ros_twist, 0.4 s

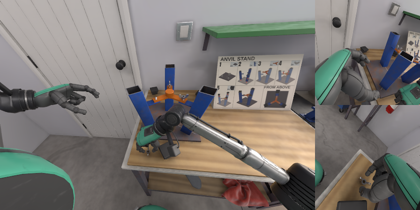R 329 167 42, 1 1 -100, -38 92 1, 16, tips 15 25 124, 15 69 125, 6 43 74, -10 40 66, -22 39 60. L 339 385 245, 26 -77 -58, -96 -25 -11, 72, tips 15 -4 124, 23 -90 125, 7 -90 126, -10 -40 66, -22 -39 59. Base. Head 21 32. Camera 153 32 474, 70 30 -65, 35 -93 -6

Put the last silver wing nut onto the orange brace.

right_twist: {linear: {x: 0.001, y: 0.000, z: -0.032}, angular: {x: 0.00, y: 0.00, z: 0.00}}
right_gripper: {position: 0.016}
right_thumb: {thumb_x: 0.000, thumb_y: 0.000, thumb_z: 0.000}
right_index: {index_x: 0.000, index_y: 0.000, index_z: 0.000}
right_middle: {middle_x: 0.000, middle_y: 0.000, middle_z: 0.000}
right_ring: {ring_x: 0.000, ring_y: 0.000, ring_z: 0.000}
right_little: {little_x: 0.000, little_y: 0.000, little_z: 0.000}
left_twist: {linear: {x: 0.000, y: 0.000, z: 0.000}, angular: {x: 0.00, y: 0.00, z: 0.00}}
left_gripper: {position: 0.072}
left_thumb: {thumb_x: 0.000, thumb_y: 0.000, thumb_z: 0.000}
left_index: {index_x: 0.000, index_y: 0.000, index_z: 0.000}
left_middle: {middle_x: 0.000, middle_y: 0.000, middle_z: 0.000}
left_ring: {ring_x: 0.000, ring_y: 0.000, ring_z: 0.000}
left_little: {little_x: 0.000, little_y: 0.000, little_z: 0.000}
cmd_vel: {linear: {x: 0.000, y: 0.000}, angular: {z: 0.000}}
head: {pan: 0.00, tilt: 0.00}
